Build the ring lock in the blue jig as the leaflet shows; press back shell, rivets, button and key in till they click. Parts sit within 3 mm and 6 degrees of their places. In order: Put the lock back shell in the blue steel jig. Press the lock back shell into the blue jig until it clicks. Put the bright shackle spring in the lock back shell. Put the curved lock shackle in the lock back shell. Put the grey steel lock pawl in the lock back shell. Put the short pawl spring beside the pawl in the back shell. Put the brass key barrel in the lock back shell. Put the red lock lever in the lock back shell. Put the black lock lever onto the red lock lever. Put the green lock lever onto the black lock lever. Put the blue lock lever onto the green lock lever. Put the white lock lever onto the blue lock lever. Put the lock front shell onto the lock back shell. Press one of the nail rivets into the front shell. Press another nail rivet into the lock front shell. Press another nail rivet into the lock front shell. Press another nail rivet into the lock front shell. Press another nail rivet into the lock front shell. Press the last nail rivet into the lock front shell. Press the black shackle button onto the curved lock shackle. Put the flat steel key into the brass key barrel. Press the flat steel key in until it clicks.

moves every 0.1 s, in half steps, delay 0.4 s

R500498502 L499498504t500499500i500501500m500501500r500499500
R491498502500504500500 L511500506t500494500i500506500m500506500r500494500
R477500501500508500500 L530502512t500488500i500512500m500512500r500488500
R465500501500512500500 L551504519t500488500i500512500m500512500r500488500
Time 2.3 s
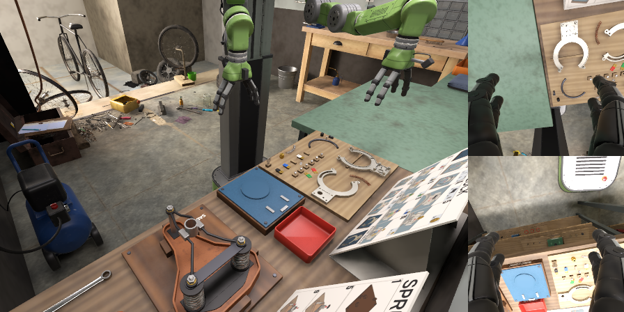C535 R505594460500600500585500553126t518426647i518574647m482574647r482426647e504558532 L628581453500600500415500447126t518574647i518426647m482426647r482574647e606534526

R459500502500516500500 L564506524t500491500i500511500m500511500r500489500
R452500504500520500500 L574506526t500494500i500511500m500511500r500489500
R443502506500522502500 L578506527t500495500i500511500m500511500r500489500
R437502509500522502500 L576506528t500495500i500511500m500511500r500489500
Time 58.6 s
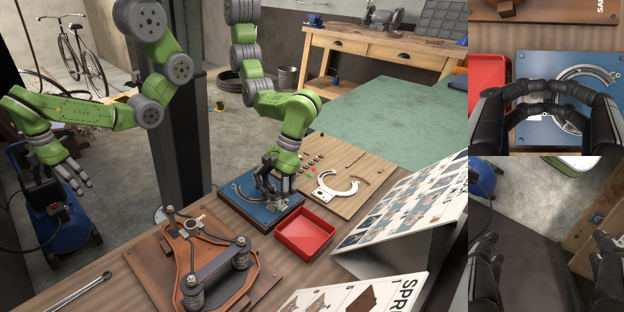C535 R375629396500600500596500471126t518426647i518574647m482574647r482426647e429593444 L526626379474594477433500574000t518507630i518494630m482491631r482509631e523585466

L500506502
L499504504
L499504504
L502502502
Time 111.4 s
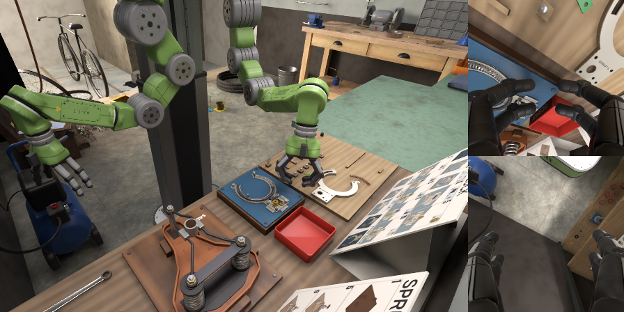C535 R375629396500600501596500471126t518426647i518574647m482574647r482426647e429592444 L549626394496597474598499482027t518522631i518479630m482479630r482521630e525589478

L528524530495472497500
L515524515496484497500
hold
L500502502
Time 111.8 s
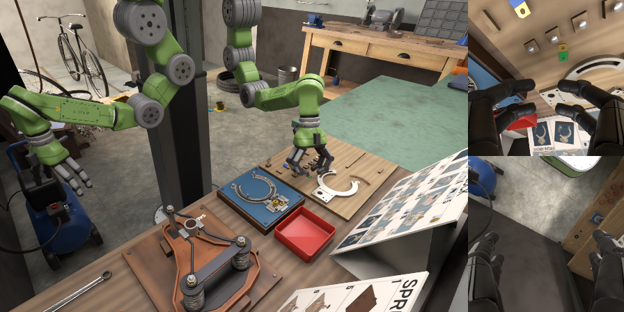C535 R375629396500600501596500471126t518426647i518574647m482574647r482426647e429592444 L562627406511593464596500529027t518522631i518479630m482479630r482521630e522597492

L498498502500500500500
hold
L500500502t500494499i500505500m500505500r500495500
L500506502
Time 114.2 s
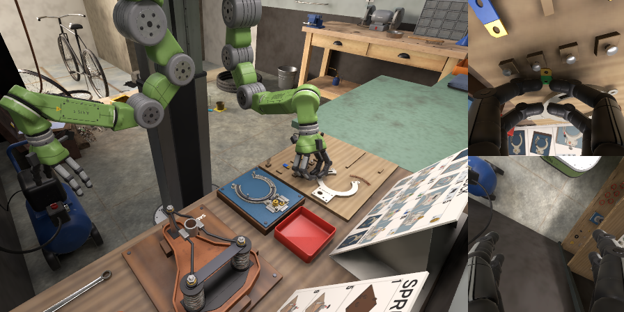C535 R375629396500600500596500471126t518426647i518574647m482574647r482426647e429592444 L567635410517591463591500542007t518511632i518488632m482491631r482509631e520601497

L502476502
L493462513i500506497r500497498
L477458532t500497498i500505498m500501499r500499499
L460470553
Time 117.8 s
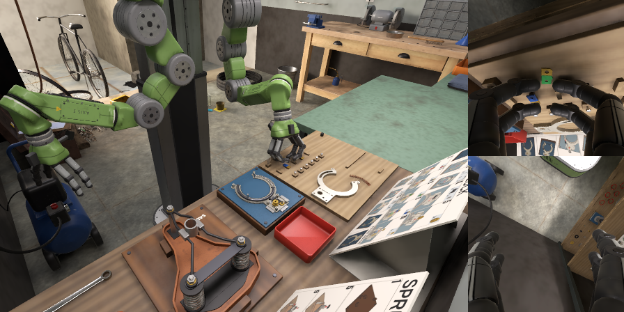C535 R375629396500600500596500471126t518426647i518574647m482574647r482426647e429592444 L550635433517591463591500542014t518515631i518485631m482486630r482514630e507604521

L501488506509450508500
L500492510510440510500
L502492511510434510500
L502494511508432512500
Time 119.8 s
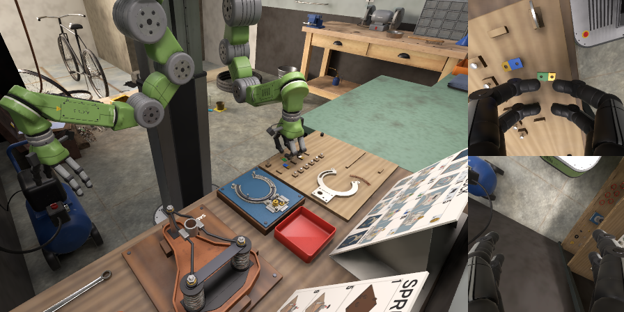C535 R375629396500600501596500471126t518426647i518574647m482574647r482426647e429592444 L551633441508600504457500590014t518515630i518485631m482486630r482515630e515597504

hold
Lt500501500
hold
L500504502
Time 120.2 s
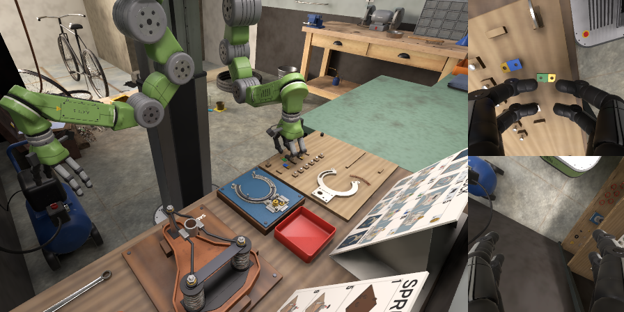C535 R375629396500600500596500471126t518426647i518574647m482574647r482426647e429592444 L551634441508600504457500590023t518520630i518480631m482481630r482519630e515598504

L500510502e500500502
L500512502e500498502
L500512502e500500502
L502510502e500500502
L502506502e500498502
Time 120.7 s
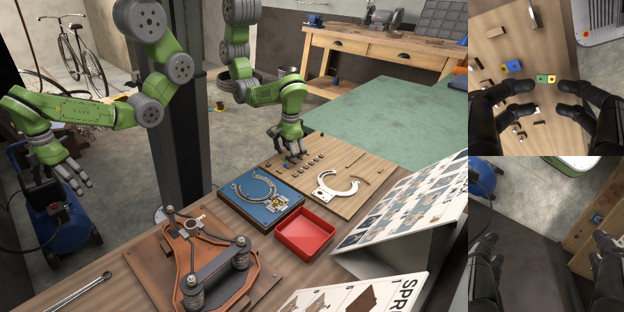C535 R375629396500600501596500471126t518426647i518574647m482574647r482426647e429592444 L551635441508600504458500591027t518521630i518478631m482479630r482522630e515598504

L500502502e500498500
Le500500500
hold
hold
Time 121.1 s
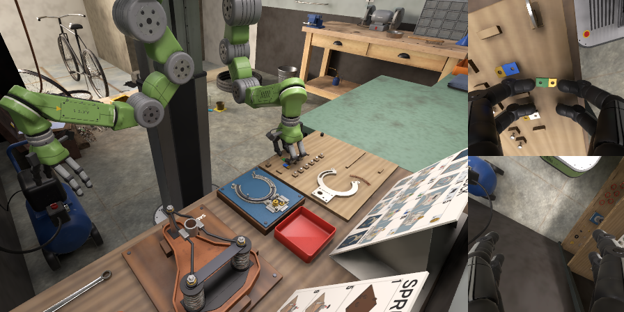C535 R375629396500600500596500471126t518426647i518574647m482574647r482426647e430592444 L551637441508600504457500591027t518521630i518478631m482479630r482522630e515598505

Lt500494500i500505500m500504500r500495500
hold
Li500505500m500504500
Lt500501500i500501500m500500501r500499500
Lt500499499i500505498m500502499r500498499
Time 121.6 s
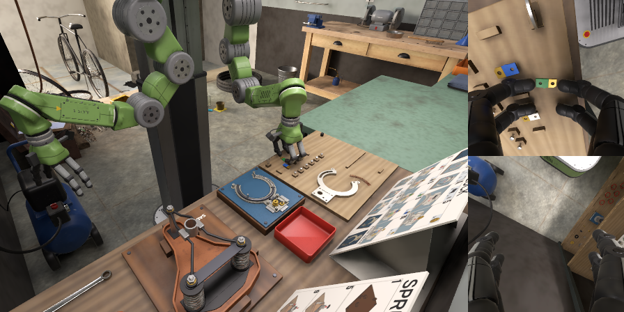C535 R375629396500600500596500471126t518426647i518574647m482574647r482426647e430592444 L551637441508600504457500590027t518521630i518479630m482479630r482522630e515598505

Lt500498498i500506497m500503498r500497498
L500492500500502500500t500496498i500506497m500505498r500495498
L499480496500510500500i500506497
L494472482500524500500
L487474465500540500500
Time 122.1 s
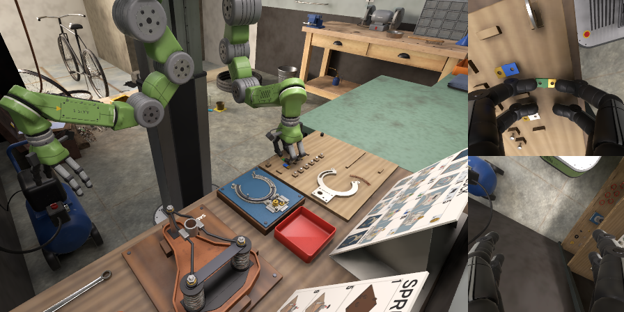C535 R375629396500600500596500471126t518426647i518574647m482574647r482426647e430592444 L551637441508600504457500591021t518518631i518481631m482482630r482517630e515598505

L484480452500554500500
L481484443500566502500
L482488441498572502500
L483490443498572500500
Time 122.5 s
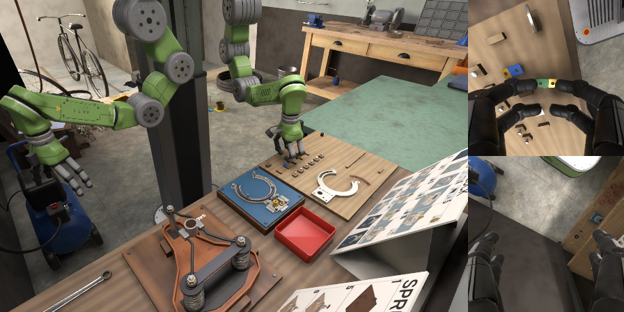C535 R375629396500600500596500471126t518426647i518574647m482574647r482426647e430592444 L550633438508600503470500595021t518518631i518482631m482487628r482513628e516595502

L482490447498574500500
L484490452498574500500
L484490452498574500500
L486490452498572502500
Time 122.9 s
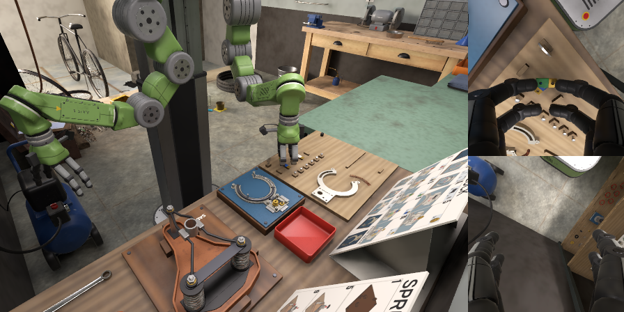C535 R375629396500600501596500471126t518426647i518574647m482574647r482426647e430592444 L547630427508600499513499599021t518518631i518482631m482487628r482512628e517593496

L485492454500572502500
L485492454500574500500
L486492452498574500500
L486490452498574502500
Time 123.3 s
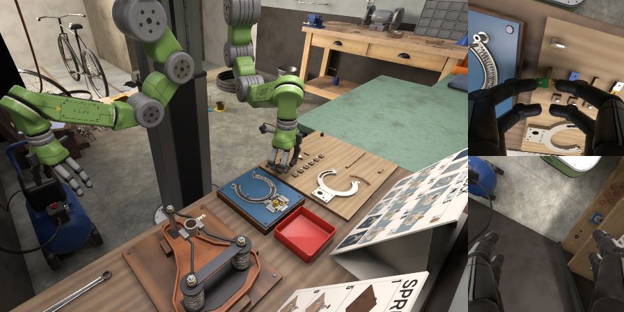C535 R375629396500600500596500471126t518426647i518574647m482574647r482426647e430592444 L543629415507600495564499577021t518518631i518482631m482487628r482512628e517590488

L484490452498574502500
L484490452498572500500
L482490447498572500500
L481490445498574500500
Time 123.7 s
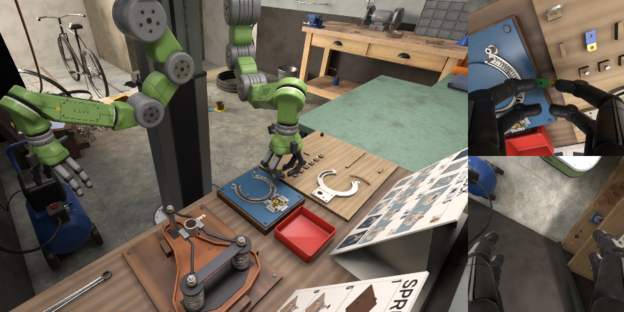C535 R375629396500600501596500471126t518426647i518574647m482574647r482426647e430592444 L539627404503600493595500531021t518518631i518482631m482487628r482512628e519585480

L481492443498570502500
L483496443498564502500
L486502452498552500500
L489512467498538500500
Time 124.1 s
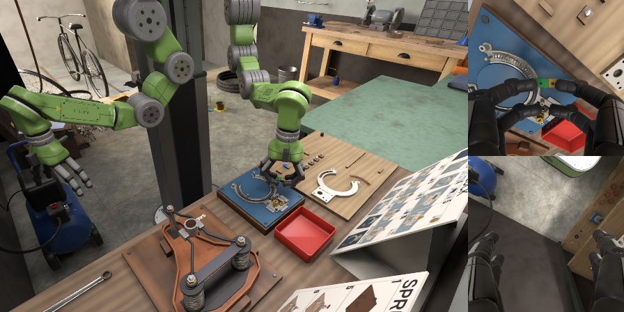C535 R375629396500600500596500471126t518426647i518574647m482574647r482426647e430592444 L536626392498600493597500476021t518518631i518482631m482487628r482512628e520579470

L494514482498524500500
L497508495
hold
hold
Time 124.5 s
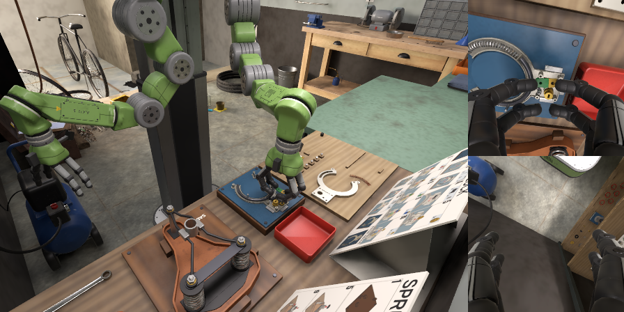C535 R375629396500600501596500471126t518426647i518574647m482574647r482426647e430592444 L532625379494600495574501433021t518518631i518482631m482487628r482512628e520571458

hold
L502500502498500500500
L504504503
L503506505
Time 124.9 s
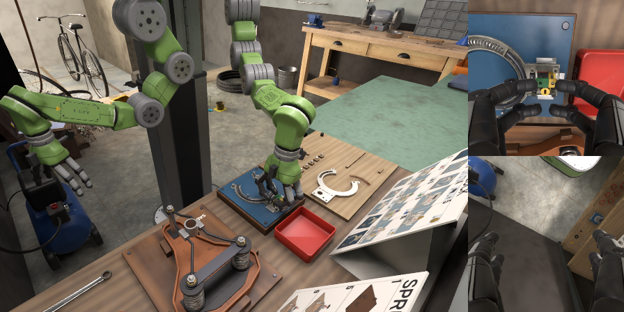C535 R375629396500600501596500471126t518426647i518574647m482574647r482426647e430592444 L531628377494600495567501426021t518518631i518482631m482487628r482512628e520570456

L501506504
L499506504
L500506502
hold
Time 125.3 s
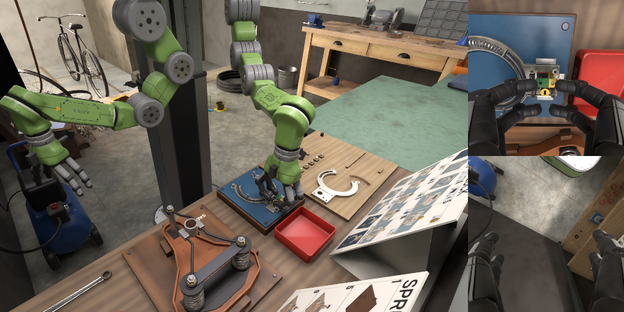C535 R375629396500600501596500471126t518426647i518574647m482574647r482426647e430592444 L531628377494600494567500426021t518518631i518482631m482487628r482512628e520570456

hold
hold
hold
hold
